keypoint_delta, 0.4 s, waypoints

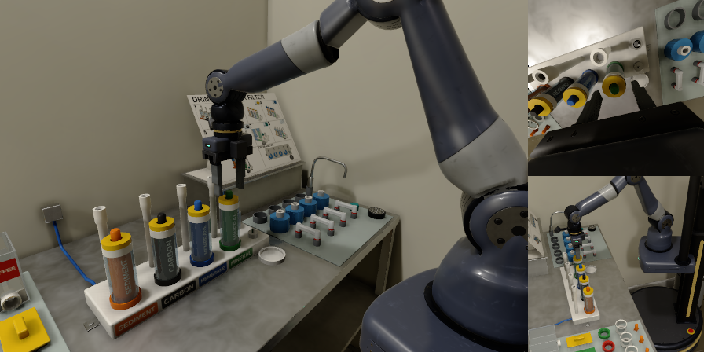R -79 232 635, 0 100 0, 67 0 74, 56. Base. Camera 418, 0 31 95, 100 -1 0

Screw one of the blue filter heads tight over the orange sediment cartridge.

R554497560509499510490499490 B500500500
